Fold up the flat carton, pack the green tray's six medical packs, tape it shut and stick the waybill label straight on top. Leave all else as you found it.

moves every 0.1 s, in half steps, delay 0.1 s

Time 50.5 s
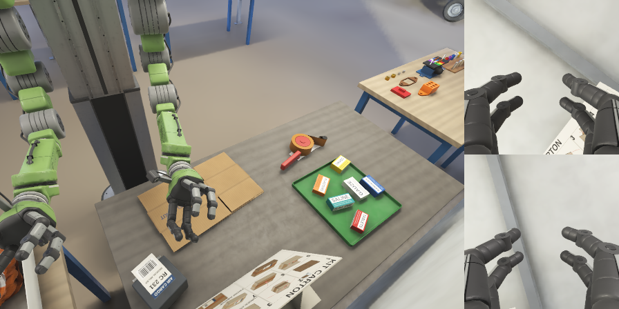C547 R429604281547467418418520446053t518466646i518534647m482534647r482465647e364642400 L487623311527481406453583470052t518534647i518466647m482466647r482534647e446642444

R578574508496464572500e503472482 L442572457542544492500e520406463
R566588509498464572500e503490480 L450584467548540495500e522430459
R548598509502464572500 L463594482552534497500
R527604511504464572500 L476598497556528497500e522456461
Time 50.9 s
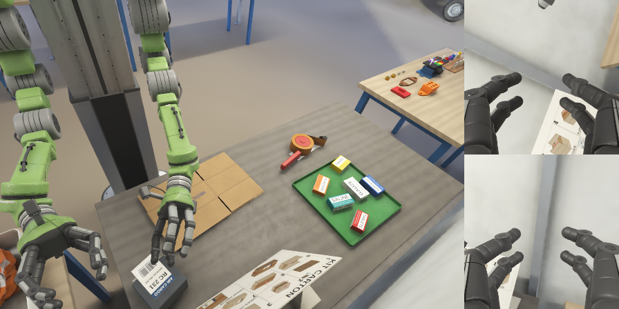C547 R445621283574496433434481427053t518466646i518534647m482534647r482465647e365637394 L475639302498509400455589509052t518534647i518466647m482466647r482534647e450624437

R507608514506466572500e503482476 L489598511558524497500e522478463
R489606517508468573500 L503596524562518497500e524490463
R469602516510470571500 L516590539564512497500e522492465
R451594517510470569500 L527584550564506493500e522492465
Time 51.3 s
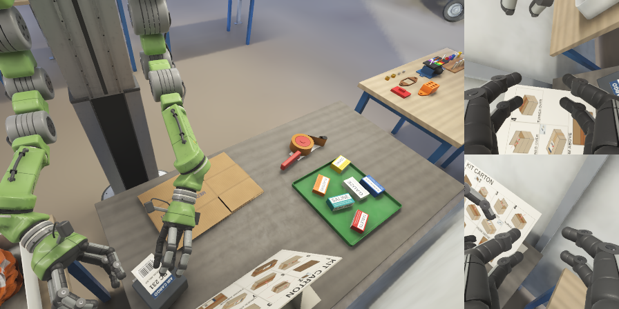C547 R446644286579538452468459415053t518466646i518534647m482534647r482465647e367633387 L473660304484548414461577550052t518534647i518466647m482466647r482534647e454618431

R433592520512472571500 L539580560565502491500e522496465
R417580520514474571500 L548568571565498491500e524498465
R405568519516474569500 L558556581565494489500
R395554518518476567500e506428464 L566540586563490487500e522506467
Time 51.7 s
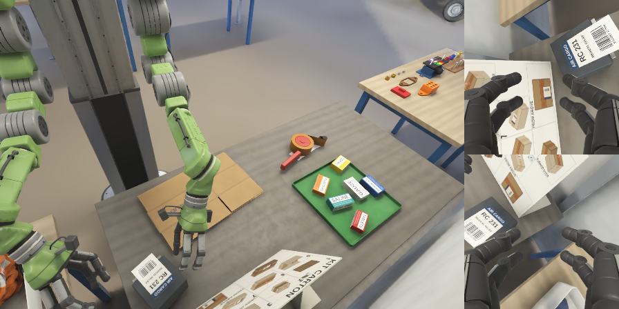C547 R431663290559575471506460408053t518466646i518534647m482534647r482465647e367627381 L482677318487581443465550579052t518534647i518466647m482466647r482534647e458618425

R387540518519476565500e506428464 L569528590561488483500e522516469
R381526518519478563500 L573516594559486481500
R379514518519480561500 L573504594557484479500
R377502516519480559500 L575490592555484479500
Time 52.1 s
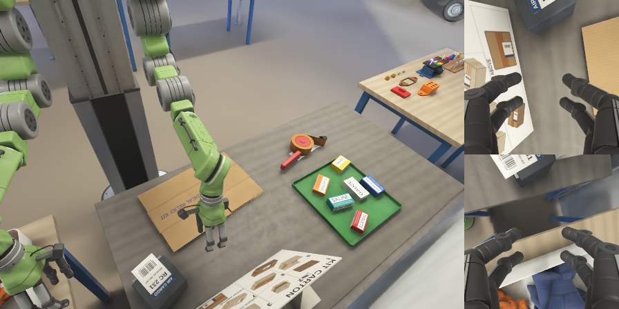C547 R407672293524597489534481408053t518466646i518534647m482534647r482465647e367616374 L498683337502598481461518590052t518534647i518466647m482466647r482534647e462618420

R397500513515484549500 L562490575545488482500
R444498507509492528500 L534492542525492489500
R484498505
L496498504
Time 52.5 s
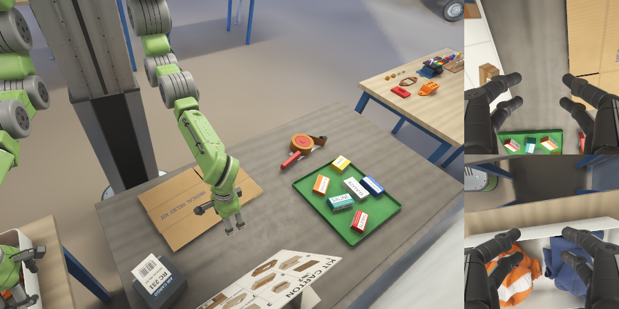C547 R389672295497600498545500411053t518466646i518534647m482534647r482465647e367610370 L509682350512599506454500589052t518534647i518466647m482466647r482534647e466612415

hold
hold
hold
hold
R500498504 L498498504
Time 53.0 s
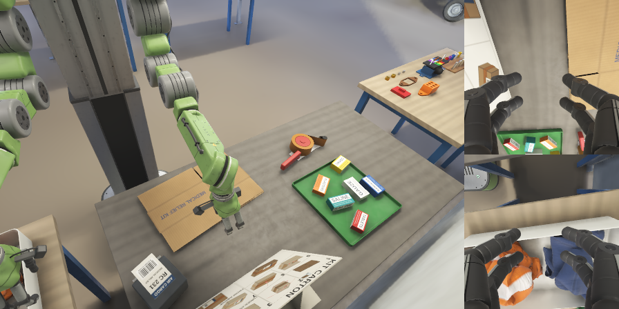C547 R390672295497600498545500411053t518466646i518534647m482534647r482465647e368610370 L508682350512599506455500589052t518534647i518466647m482466647r482534647e466612415

hold
hold
hold
R500500504
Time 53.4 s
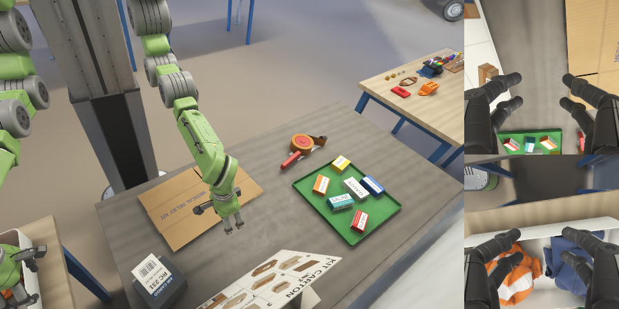C547 R390672295497600498545500411053t518466646i518534647m482534647r482465647e368610370 L508682350512599506455500589052t518534647i518466647m482466647r482534647e466612415

hold
B495504503
B487511508
B475519515
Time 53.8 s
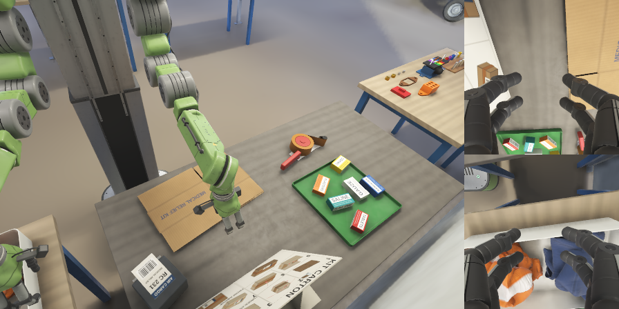C547 R391673296497600499545500411053t518466646i518534647m482534647r482465647e368610371 L509682351513599507454500589052t518534647i518466647m482466647r482534647e466612416

B465527521
B457533527
B451538530
B447540532
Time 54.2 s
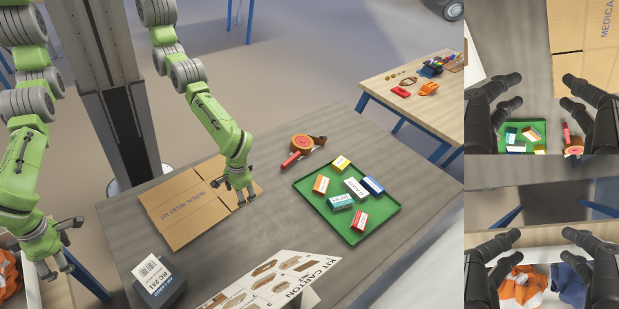C547 R405672316497600498551500414053t518466646i518534647m482534647r482465647e376610387 L519682378512599507449500586052t518534647i518466647m482466647r482534647e472612437

B447540532
B449539532
B454535529
B460530525
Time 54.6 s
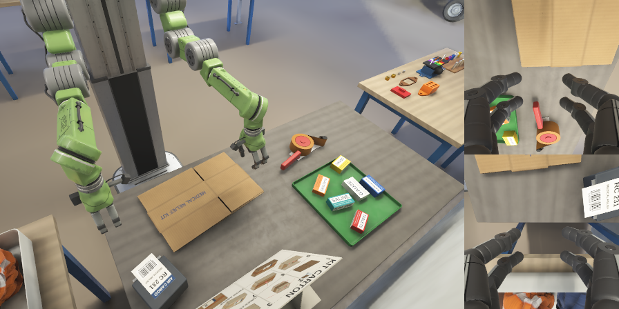C547 R424672345497600498558500419053t518466646i518534647m482534647r482465647e388610412 L532682418511599508441500581052t518534647i518466647m482466647r482534647e479612471

B469524519
B479517513
B490508506
hold
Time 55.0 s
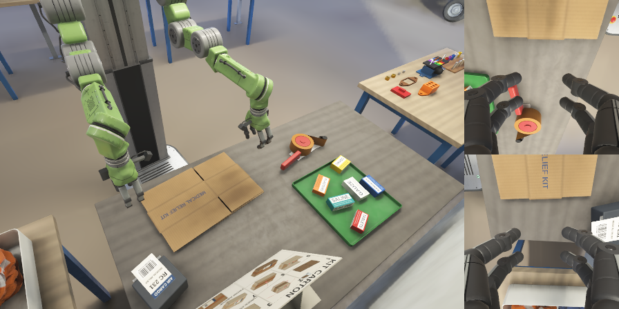C547 R432672363497600497562500422053t518466646i518534647m482534647r482465647e395610429 L537681441511599508437501578052t518534647i518466647m482466647r482534647e482612493

R496504492
hold
hold
hold
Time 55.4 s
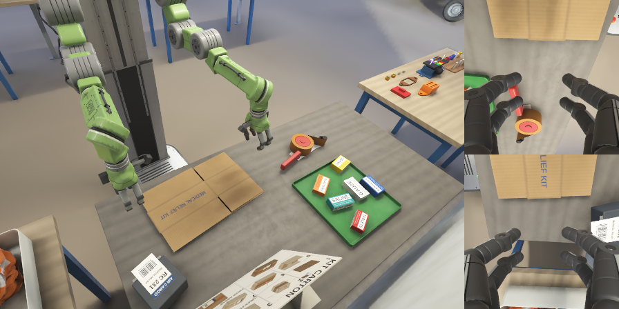C547 R432673360497600498562500422053t518466646i518534647m482534647r482465647e395610430 L536682438511599509437500578052t518534647i518466647m482466647r482534647e482611494

hold
hold
hold
hold
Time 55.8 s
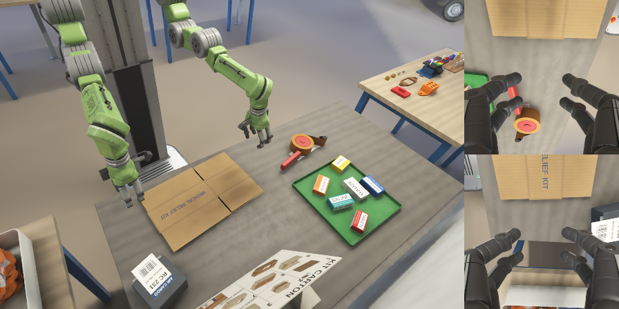C547 R432672362497600498562500422053t518466646i518534647m482534647r482465647e395610430 L536682440511599508437500578052t518534647i518466647m482466647r482534647e481612495

hold
R498500502 L498500502
R498508506e502512496 L498510506e502512496
R498524506e502528496 L498524506e502528496
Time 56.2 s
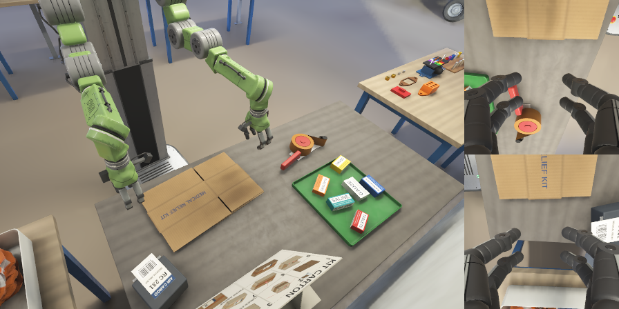C547 R432673361497600498562500422053t518466646i518534647m482534647r482465647e395610430 L536682439511599509437500578052t518534647i518466647m482466647r482534647e481612494

R500542504e502542496 L498542504e504540496
R500552500e504546496 L500552500e504546494
R500554500e502548496 L500554500e504550496
R498550502e502548496 L500550502e502550496
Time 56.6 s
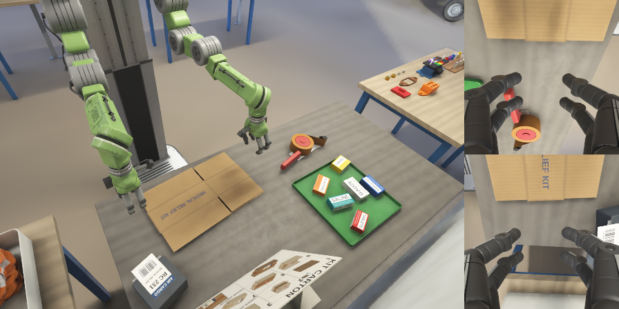C547 R432682361497600498562500422053t518466646i518534647m482534647r482465647e395618430 L536691439511599509437500578052t518534647i518466647m482466647r482534647e481619494

R498544502e502548496 L498544504e502546498
R498542504e502546496 L498544504e502546496
R500542504e502546496 L498542502e502546496
R500542502e502544496 L498542502e502544496
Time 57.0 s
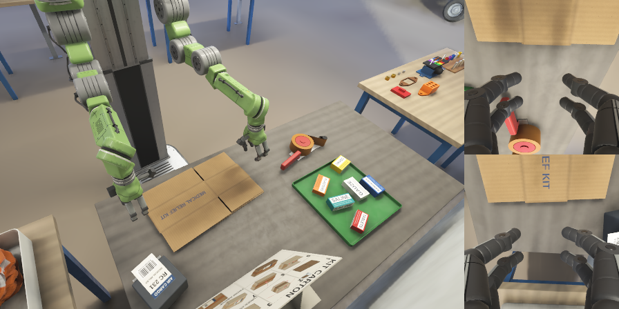C547 R432692361497600498562500422053t518466646i518534647m482534647r482465647e395628430 L536701440511599509437500578052t518534647i518466647m482466647r482534647e481629495

R500534502e502538496 L498534502e502538496
R498518502e502526496 L498520502e502526496
hold
R498498502
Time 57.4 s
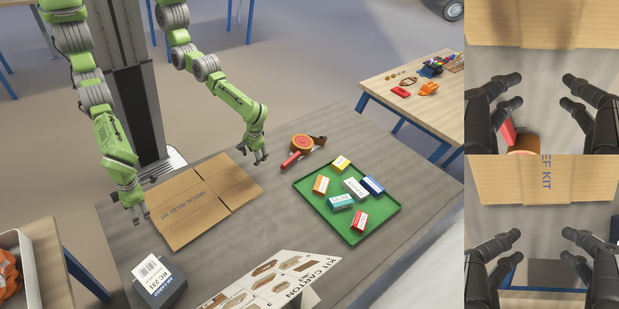C547 R432698361497600498562500422053t518466646i518534647m482534647r482465647e395636430 L536707439511599509437500578052t518534647i518466647m482466647r482534647e481637495

hold
hold
L500500502
R500520502e504520496 L500502500e504498496
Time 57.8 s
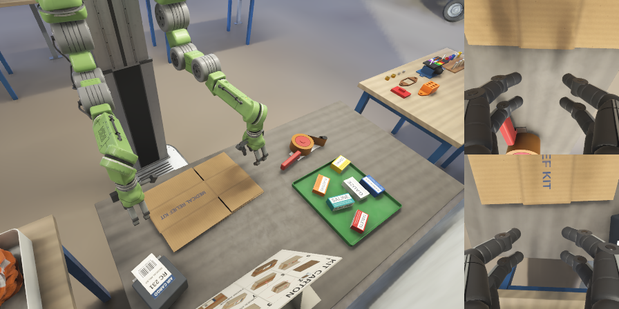C547 R432698361497600498562500422053t518466646i518534647m482534647r482465647e395636430 L536707439511599509437500578052t518534647i518466647m482466647r482534647e481637495

R502558502e502518496 L502508500e506508494
R506586504e504508496 L498524498e504526492
R510588507e506498494 L492548494e502544492
R509578511 L488562495
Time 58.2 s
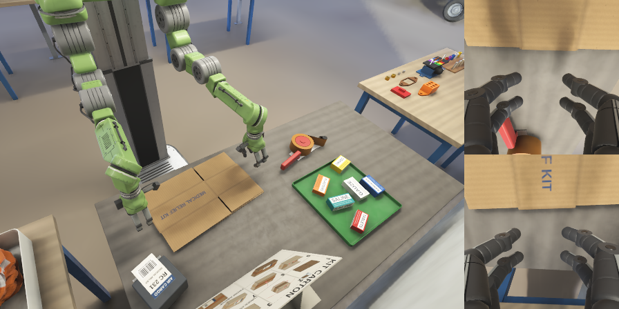C547 R433710361497600498562500422053t518466646i518534647m482534647r482465647e396638430 L536711439511599509437500578052t518534647i518466647m482466647r482534647e482639494

R506560508 L492556498
R502544506e504518496 L496544502e502540496
R500528502 L498528502e502534498
R500520502 L498520502e502520498
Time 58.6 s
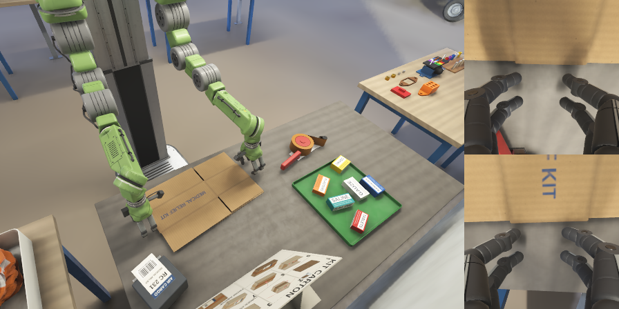C547 R434722362497600498562500422053t518466646i518534647m482534647r482465647e397641429 L535722438511599509437500578052t518534647i518466647m482466647r482534647e482647493

R498516504 L498516500
R498510504 L500510502
R498506502 L498508504
hold
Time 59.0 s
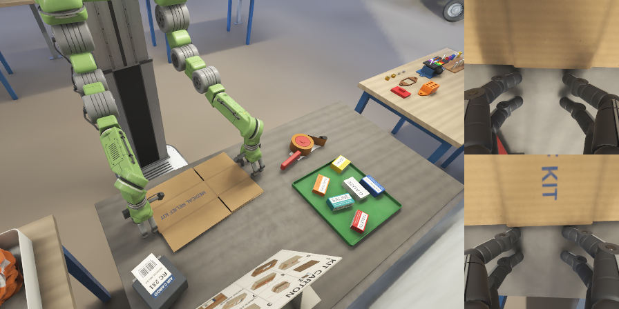C547 R434724363498600498562500422053t518466646i518534646m482534647r482465647e397643429 L535724438511599508437501578052t518534647i518466646m482466647r482534647e482650493

hold
Li500498501
R500504504 L496506502
R504502508i500501501e504508502 L492504500
R507500510t500500501e504512506 L488504495
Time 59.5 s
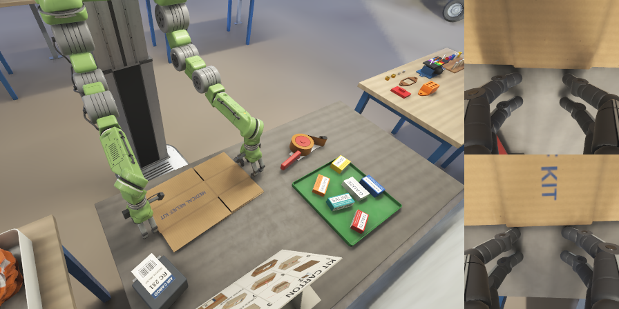C547 R434724362498600497562499422053t518465646i518534646m482534647r482465647e397643428 L535724437511599508437501578052t518534647i518466646m482466647r482534647e482650493

R509498513e506514506 L486502495e498500494
R509494513e506508504 L486502495e496492492
R509486511e506504504 L488502497e498492492
R510478509t500500499e504502504 L488502495i500498500e498496492
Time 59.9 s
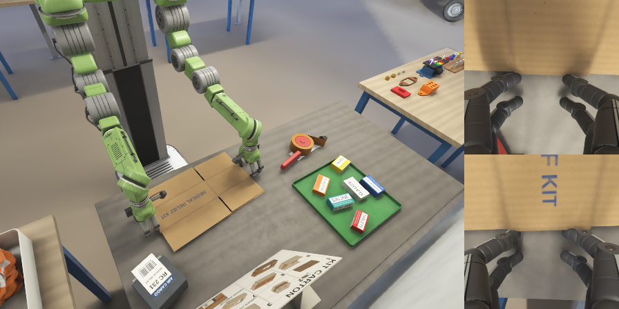C547 R436724364497600498562500422054t518465647i518535647m482534647r482465647e397645430 L534724436511599509437501578053t518534647i518465647m482466647r482534647e481650492

R511474511 L486502495500502502500e498500494
R511474511e504502504 Lt501501500e498498494
R513472511t501501500e506502504 Le500496494
R513468511502498498500i500501500
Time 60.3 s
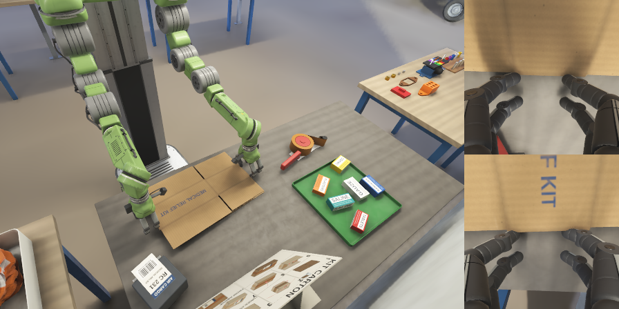C547 R436719365497600497562500421054t517465646i518534647m482534647r482465647e397646431 L533723436512599509437500578053t518534647i518465646m482466647r482534647e481649492

R515460511504498496500t502501500 L488504493498502504500i500500501
R513454511506498494500 L486506493496502508500
R511446511507498490500 L484508493491500512500t502501500
R511438511509498488500 L482508491489500513500
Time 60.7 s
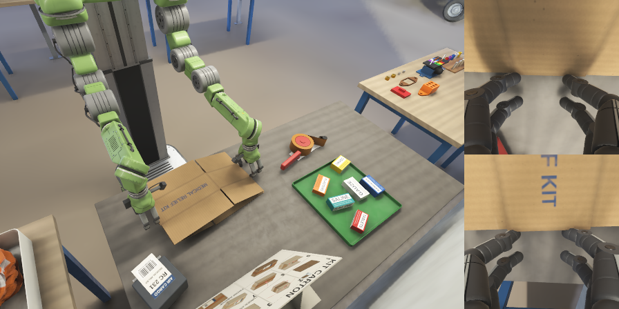C547 R437711365499600499562500422053t518465647i518535647m482534647r482465647e397644431 L533723436510599507437501578053t518534647i518465647m482466647r482534647e481649492

R515432515511500487500 L480508491489502515500
R523430519513500487500 L479506489487502521500t502501500
R531432528513500487500 L477504487481500527500
R538440532513500485500i500501500 L477500485474500533500
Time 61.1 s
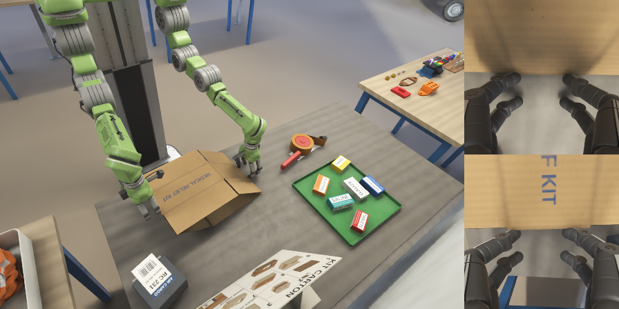C547 R440697368508600505563499422053t519466646i518535647m482534647r482465647e396636431 L531724434498600498438500578053t519534647i518465647m482466647r482534647e483649494

R544450538513500485500i500501500 L477496485472500537500i500501500
R548464543513500487500 L479496487472500537500
R550474543513500487500e508492500 L482496491472500537500e531514514
R550488543513500487500 L486496493472500535500
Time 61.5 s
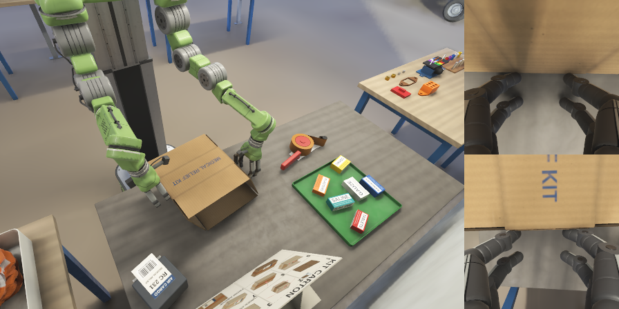C547 R450687375517598513563500422054t519466646i518535647m482534647r482465647e397631432 L527723431476595480438500578054t519535647i518465647m482466646r482534646e488647497

R552496545511500487500i500499500e508498500 L488496495472500535500r500501501e535510512
R544504538509500488500 L488478495476498529500e530502510
R527506525509500490500 L488448497485498521500r500502501e514492509
R511506513506500492500t499499501 L488416493491500512500t500499500r500501500
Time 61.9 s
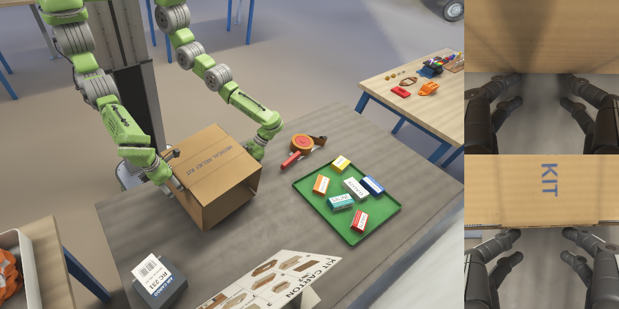C547 R460687383525595520563500422053t519466646i518535647m482534647r482465647e399631434 L525720429457583465437500578054t519535647i518466647m482466647r482535647e494650500

R500502504504500492500 L482396491r500500499
R496504502e498506496 L477394487t499499500e488470497
R496502502 L473398483r500499500
L471410480
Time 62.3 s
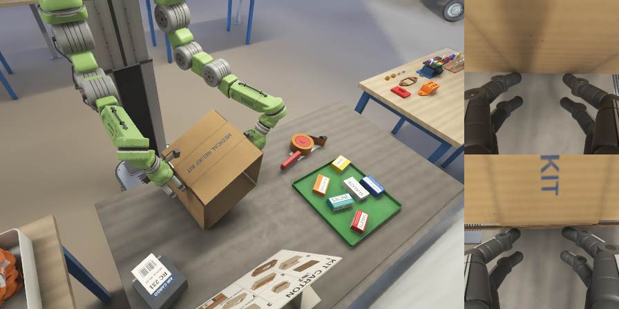C547 R460688384529593523563500422054t518465647i518534647m482534647r482465647e398631433 L521700427455581463437500578053t519535647i518466647m482466647r482535646e492645501

Rt500500499 L471422478
R496498500 L475448483i500500499
R492498496 L481480489
R484498491 L490520497e500518496
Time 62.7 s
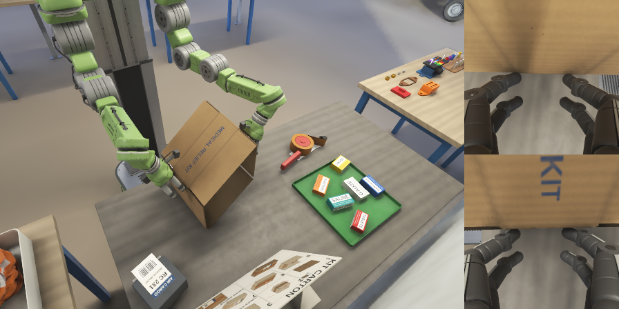C547 R460688383529593523563500422053t518465646i518534647m482534647r482465647e398631433 L517686423454581463437500578053t518535647i518466647m482466647r482534647e489639499

R477498485 L502562506
R471498480 L507590510
R469498476502500498500i500501500 L508594506498500502500
R467500478 L502596504
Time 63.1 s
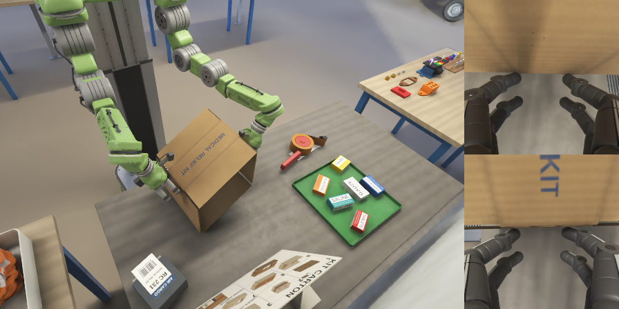C547 R456688380529593523563500422053t518465646i518534647m482534647r482465647e397632432 L517700423453581464438499578053t518534647i518465646m482466647r482534647e489645499

R467500478502500496500 L498596502496500502500i500500501
R469504480497496490500t500494500i500507500m500506500r500494500 L496582502490500495500t500506500i500494501m500494500r500506500
R475510485489488477500t500489500i500514500m500512500r500489500 L498554500481498487500t500512500i500487500m500489500r500511500
R480516491478480465500t500485500i500521499m500516500r500485500 L498522500469498476500t500516500i500480499m500484500r500516500
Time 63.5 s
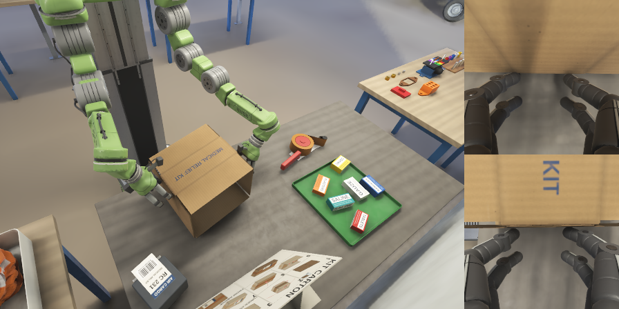C547 R450689375534591523564496423060t518462646i518537647m482537647r482463647e393633429 L517718423454579460438503578059t518537647i518463647m482463647r482537647e490652499

R484522495466474454500i500515499m500512500 L498494500458500468500t500511500i500481499
R488528497459468448500i500505500 L498478502454500464500i500491500
R492530496453466447500 L496474504452500461500i500501500
R498528492451470451500 L496474504452500461500
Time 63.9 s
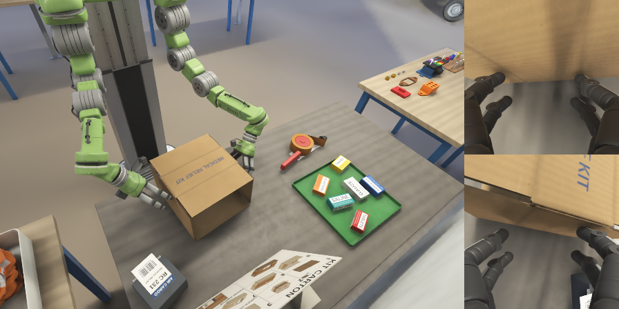C547 R448693373559580512570457443088t518449646i518553646m482550647r482450647e384646436 L517716422471573438442538572090t518550647i518444646m482450647r482550647e479666510

R501528490450474455500i500498500 L496476504450500463500i500504500
R500526492454480460500 L496476504450500463500
R502522496456490464500 L492476508450500461500
R502518498458498466500i500499500 L489478511452498461500
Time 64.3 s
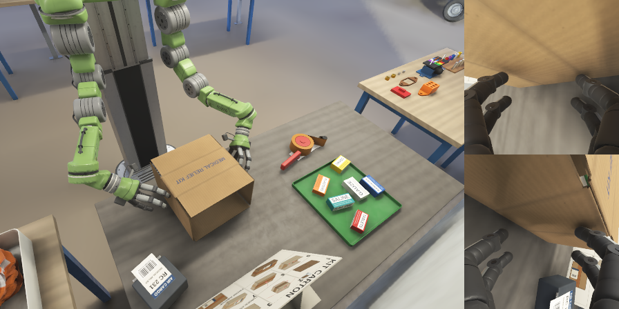C547 R448698371579561499559423474086t518449646i518551646m482551647r482450647e377660444 L517711422488554416458574553087t518552647i518449646m482449647r482551647e467677523

R502518498460500468500 L487478513452498463500
R502518496462500468500 L487482513452500463500
R506518496464502468500 L487484513456500466500t501498500
R508516500476508471500 L489490509465496472500
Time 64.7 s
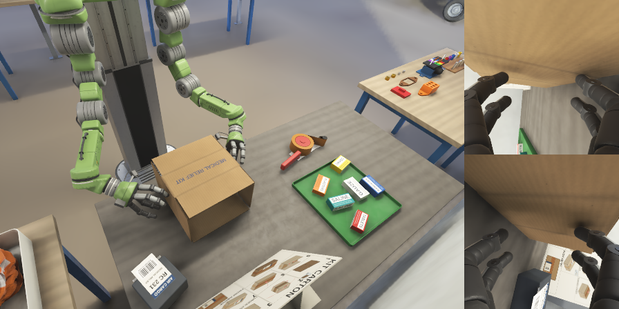C547 R449701369591539486539408498086t518449646i518551646m482551647r482450647e373670452 L515706424499525403481595525087t518552647i518449646m482449647r482551647e456684532

R510512509495516472500 L492492506481490483500
R509508517509522472500 L492496502492488492500
R509508521517524473500 L492496502498486498500
R509506519515522477500 L492498500500488500500
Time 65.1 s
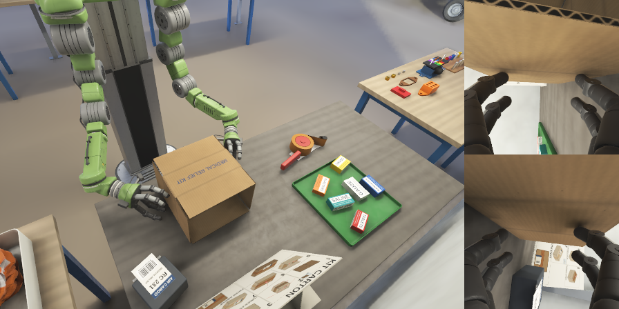C547 R452703370594520473520402496085t518449646i518550646m482551647r482450647e372676459 L514705425507513401490599513086t519551647i518449646m482449647r482551647e451687536

R511504517511514485500 L490498497500492500500
R511502513504506494500i500501501 L490498495500496498500
Lt500498500
R508500508
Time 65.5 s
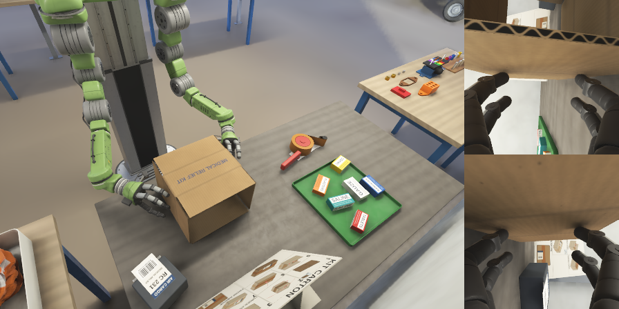C547 R453704372593513465509401487085t518449646i518551646m482551647r482450647e371679465 L513704425514513402490599512086t519551647i518449646m482449647r482551647e448688538

L492500494t500499500
R508500508 Li500500501
R510492505500498504500t501499501 L494490492502502500500
R514476501504498504500 L497474488506502502500
R523454489511496511500 L505450474516504507500
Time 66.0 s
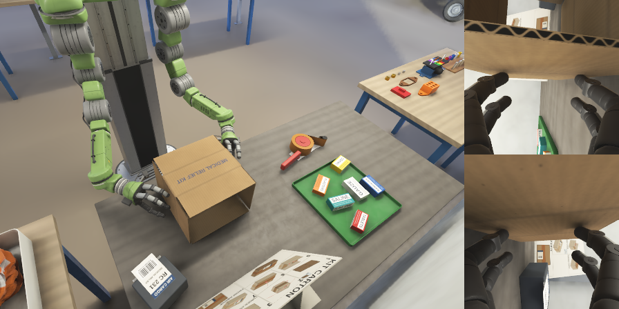C547 R453704372593513465509401487085t518450646i518551647m482551647r482450647e371679465 L513704425513513402489599512085t518551646i518449646m482449647r482551647e448688538

R535438474525496521500i500501500 L520428455529504516500
R546428468536496530500t502499500 L531412446541504526500
R545432476546498534500i500501500 L533412452548502531500t501499501
R536436492550498537500 L528418465554504533500
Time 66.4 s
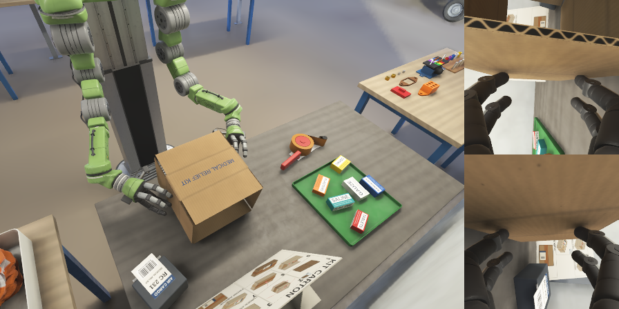C547 R457693366591528469519406470085t518450647i518551647m482551647r482450647e374671458 L518691419510530405479594528085t517551646i518449647m482449647r482551647e456681531

R527444511554500539500 L521424481558504535500
R521452527554500541500t502499499 L514434495558504535500
R514464537554500541500 L510446503558504535500t502499500
R510476541556500539500 L508462504558504535500
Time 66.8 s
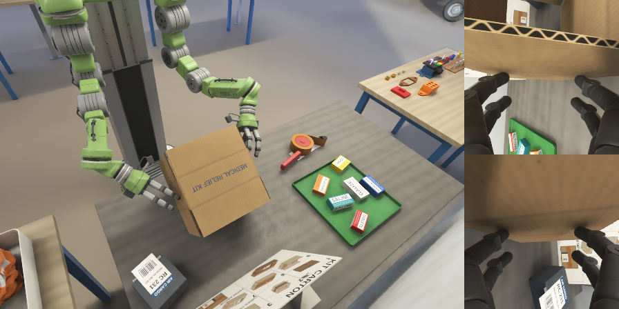C547 R461684366580558484539431439086t518450647i518551646m482551647r482450647e380655446 L524678416496564423459569560085t517551647i518450647m482449647r482551647e473663514

R508488544556500537500t502498500 L506474506558504535500t502499500
R504500546556500537500 L502492508558504535500t502499500
R501512548558500537500e528454467 L497506510556504535500e562386425
R498522542552498533500 L493518510552504531500t503499500e556412429
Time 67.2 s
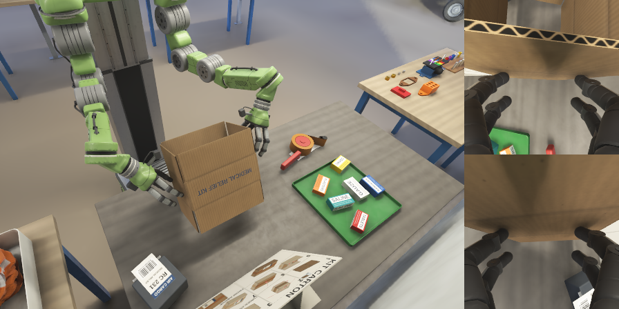C547 R461683374562577510550471418086t519450646i518551646m482551647r482450647e387641437 L527673419476586454448529581085t518551647i518449647m482449647r482551647e488638500

R498528534543498526500 L490526507543502524500e545440438
R499528528535498520500 L488532503535502520500e537450446
R499530526525498515500e519496477 L486534505525500515500i500499500e526464457
R503526518516498509500t501498501e515502485 L484530503516500509500e515490473
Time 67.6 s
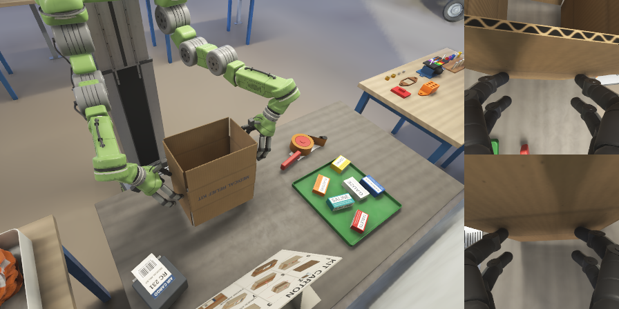C547 R459689380547581535552507415086t519449646i518551646m482551647r482450647e393635427 L527679422459589482448493585085t519551647i518449647m482449647r482551647e498623488

R505518512 L484524501t501499500e505510484
L484516501e499512490
R505504510500498502500t500499500e508500496 L486506497500500500500e496508494
L486504495
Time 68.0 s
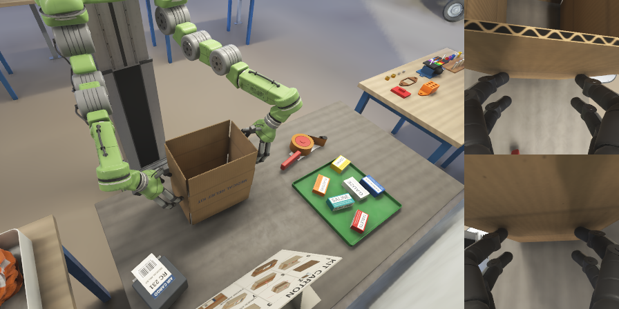C547 R458693382544580541551515415087t519448647i518551646m482551647r482450647e395636425 L527683423455589489448484584085t519551646i518449647m482449647r482551647e500622485

hold
Ri500500501
R504502506 L490504497
R498500504e504510496 L494502500t500499501e498502496
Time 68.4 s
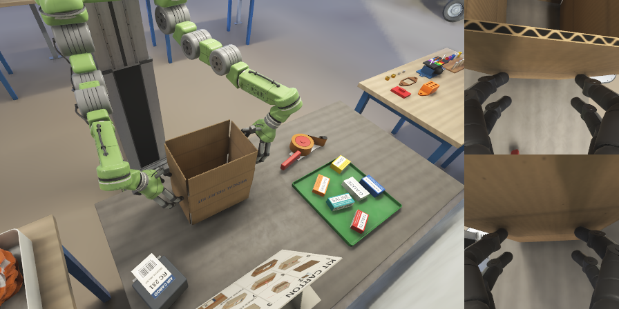C547 R458693382544580541551515415087t519448647i518551646m482551647r482450647e395635425 L527683423455589489448484584086t519551646i518449646m482449647r482551647e501622485

R496478500496498500500e500510500 L498486504496500500500e498510508
R498438496490498501500e500506508 L495460510490500499500e493526520
R500398494484498501500t500501500e504494508 L495436516484500497500e493522516
R500386496482500501500e504498502 L493426522480500499500e488504531
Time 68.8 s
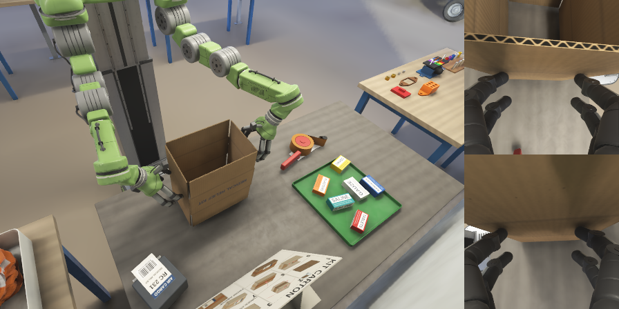C547 R458685380544582537551511415088t519448647i518551647m482551647r482450647e394637426 L527678422455588485449488585085t519550647i518449647m482449647r482551647e500624486

R504392498482500499500 L491428518482500499500t500501500i500501500
R510408501484500499500 L487438511486500499500
R518438509490500499500 L480458497490502501500
R527472523i500500499 L471482478t499500499
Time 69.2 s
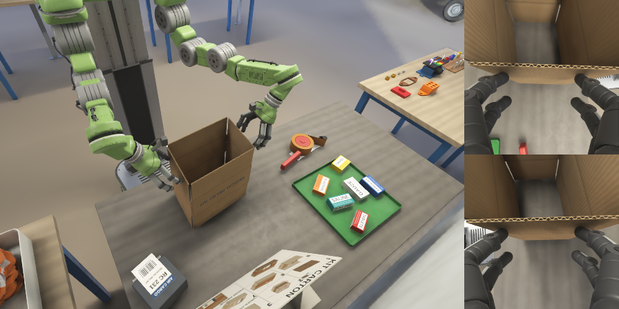C547 R460665380544585527551500414087t519449647i518551647m482551647r482450647e395634428 L525665425456586474448499586085t519551647i518449647m482449647r482551647e497624492

R538502538500500498500 L460504464498500504500
R546518546502498496500i500499499 L450516455498500504500i500499500
R551530549502498494500i500497500e519520521 L442528455498500504500
R556538545504498494500i500495501 L438538461496500504500
